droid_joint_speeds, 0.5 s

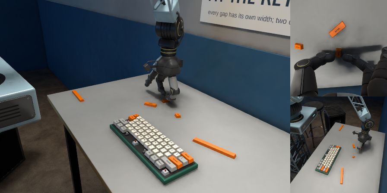R joints 17 44 21 108 -28 32 -51, 691 -8 23, 0 0 -100, 29 96 0, 19, tips 0 -23 158, 30 125 157, 0 20 160, -30 124 157. Torso joints 561. Camera 46 -631 437, 59 69 -42, 76 -65 1

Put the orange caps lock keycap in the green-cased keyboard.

[-0.03, 0.06, -0.03, -0.02, -0.02, -0.05, 0.02, 0.87, 0.000, 0.000, 0.000, 0.000, 0.000, 0.000, 0.000, 0.000, 0.000, 0.000, 0.000, 0.000, 0.000]
